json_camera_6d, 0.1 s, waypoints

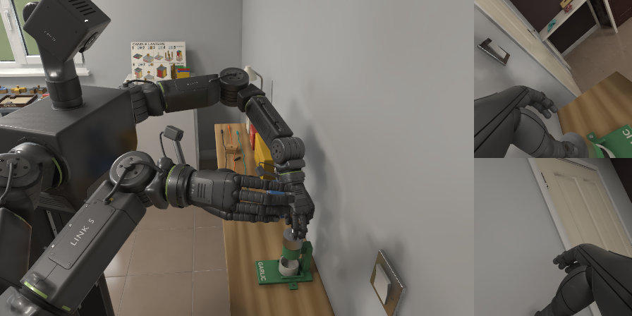R 50 41 509, 91 6 40, 40 10 -91, 81, tips 13 -10 103, 18 89 104, 3 90 105, -11 90 102, -24 88 86. L 145 180 894, 1 87 49, -25 -47 84, 46, tips 16 -13 105, 20 -72 105, 5 -72 105, -8 -33 56, -18 -33 50. Base. Camera 791, 1 -87 -50
{"right": {"position": [0.050, 0.041, 0.509], "rotation": [0.093, -0.993, -0.067, 0.398, 0.098, -0.912], "gripper": 0.081, "thumb": [0.013, -0.010, 0.103], "index": [0.018, 0.089, 0.104], "middle": [0.003, 0.090, 0.105], "ring": [-0.011, 0.090, 0.102], "little": [-0.024, 0.088, 0.086]}, "left": {"position": [0.145, 0.180, 0.894], "rotation": [-0.967, 0.133, -0.216, -0.253, -0.471, 0.845], "gripper": 0.046, "thumb": [0.016, -0.013, 0.105], "index": [0.020, -0.072, 0.105], "middle": [0.005, -0.072, 0.105], "ring": [-0.008, -0.033, 0.056], "little": [-0.018, -0.033, 0.050]}, "base": [0.000, 0.000, 0.000]}

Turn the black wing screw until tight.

{"right": {"position": [0.050, 0.040, 0.510], "rotation": [0.094, -0.993, -0.065, 0.397, 0.097, -0.912], "gripper": 0.081, "thumb": [0.013, -0.010, 0.103], "index": [0.018, 0.089, 0.104], "middle": [0.003, 0.090, 0.105], "ring": [-0.011, 0.090, 0.102], "little": [-0.024, 0.088, 0.086]}, "left": {"position": [0.170, 0.176, 0.903], "rotation": [-0.966, 0.136, -0.220, -0.259, -0.473, 0.842], "gripper": 0.055, "thumb": [0.015, -0.005, 0.105], "index": [0.020, -0.071, 0.105], "middle": [0.005, -0.072, 0.105], "ring": [-0.008, -0.033, 0.056], "little": [-0.018, -0.033, 0.049]}, "base": [0.000, 0.000, 0.001]}
